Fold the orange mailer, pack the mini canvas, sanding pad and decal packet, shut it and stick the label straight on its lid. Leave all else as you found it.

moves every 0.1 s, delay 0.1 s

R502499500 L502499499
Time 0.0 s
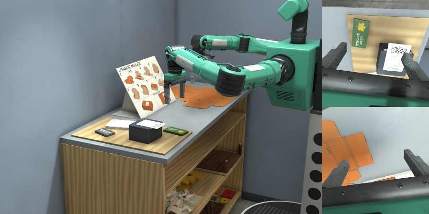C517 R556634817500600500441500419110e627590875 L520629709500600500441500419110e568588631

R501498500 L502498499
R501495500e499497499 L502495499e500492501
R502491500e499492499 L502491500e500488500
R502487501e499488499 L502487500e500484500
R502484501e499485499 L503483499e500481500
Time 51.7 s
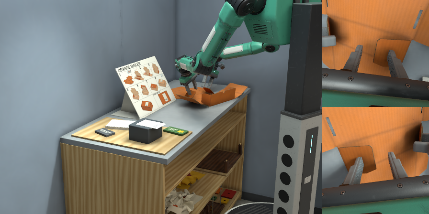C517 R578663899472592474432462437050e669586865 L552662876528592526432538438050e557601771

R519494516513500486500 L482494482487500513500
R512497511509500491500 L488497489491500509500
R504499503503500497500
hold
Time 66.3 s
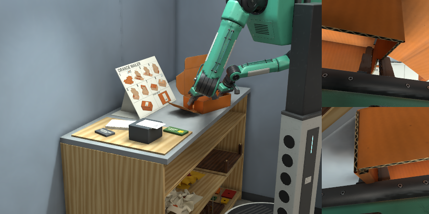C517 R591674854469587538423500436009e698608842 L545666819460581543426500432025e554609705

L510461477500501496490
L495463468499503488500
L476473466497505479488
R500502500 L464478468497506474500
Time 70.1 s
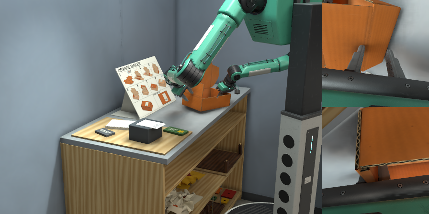C517 R590673854466586539423498437009e700608841 L543653812546570555445571456052e535595692

L501499500500500500500
L503499501499500501500
L510500507497500504500
L517501513494500508500
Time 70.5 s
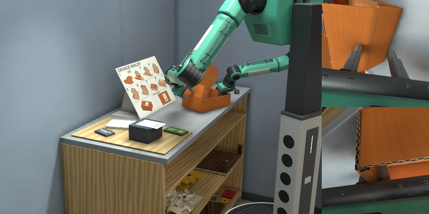C517 R590673854467586539423499437009e699608841 L544653812545571554444569455052e535594692

L520505514489501513500
L518511513484501518500
L512513509481500523500
L507511505481500524500
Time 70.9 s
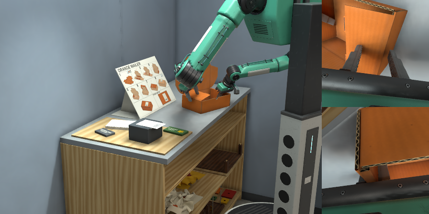C517 R590673854468586540422500437009e699608841 L551657817523591536429541443052e535599705

L503506502488500515500
hold
L501501499499500501500
hold
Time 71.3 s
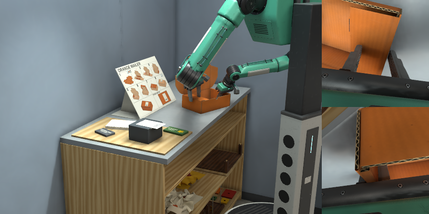C517 R590673854468586540422500437009e698608841 L552658818511596526424525440052e536601712

L500502500500499502500
L498506502502499507500
L495510504504498513500
L494511503505498516500
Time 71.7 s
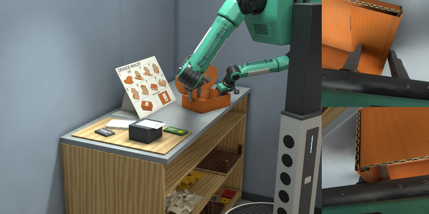C517 R590673854468586540422500437009e698608841 L550661819500596529423519439052e538602711

L493509502506498517491
L492507502507498517500
L492509502506499517484
L492514503505499515500
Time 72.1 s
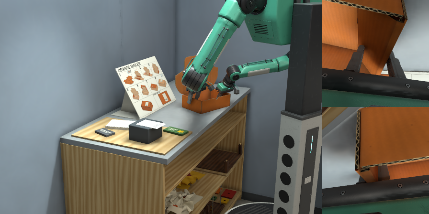C517 R590673854468586540422500437009e698608841 L547664820476590538422505438034e543605709

L494518504504500511496
L494513500503500506500
L494505496501500502483
L494501495
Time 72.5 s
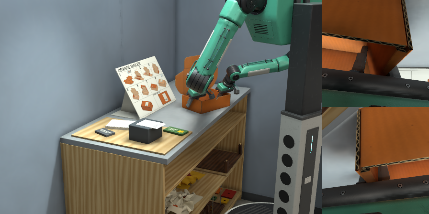C517 R590673854468586540422500437009e698608841 L545669821468585542421501438024e546606708

hold
L497502498499499502490
L498502498499499502491
L499502498499500501492
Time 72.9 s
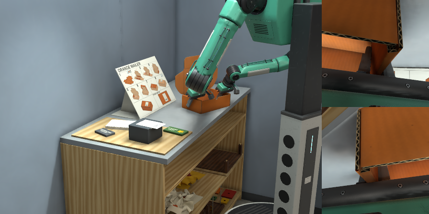C517 R590673854468586539422500437009e698608841 L544669820468585542422501437014e546606707

hold
hold
hold
hold
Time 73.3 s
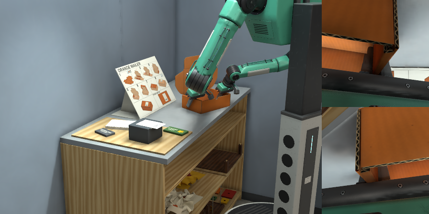C517 R590673854468586539422500437009e698608841 L543669820467585542422501437009e545606707

hold
L501509500
L501516500
L502518499499501500496
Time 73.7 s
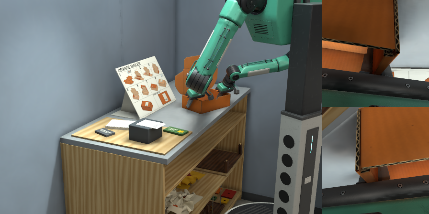C517 R590673854469586540422500437009e698608841 L543671820467585542422501437010e546606708

L502519498
L501518499
hold
hold
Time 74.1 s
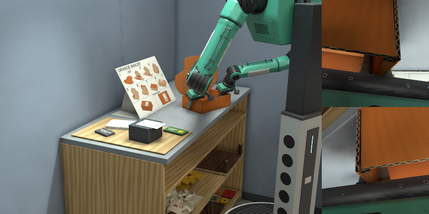C517 R591673854469586540422500438009e698608841 L543672820468586540422500438009e546606709

hold
L501508499
L501501500e499500498
L501499500e498499498
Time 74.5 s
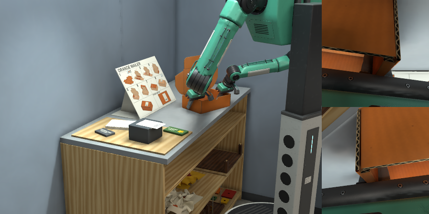C517 R591673854469586540422500438009e698608841 L543672820468586540422500438009e545606709

L501498500502500502521
hold
L501498501
hold
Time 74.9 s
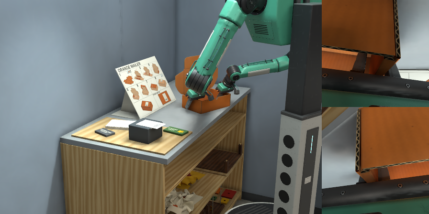C517 R590673854468586540422500437009e699608841 L543671820467585541422500437030e545606708

L502497498
L509479489
L514459480500500499500
L506452472495500495500
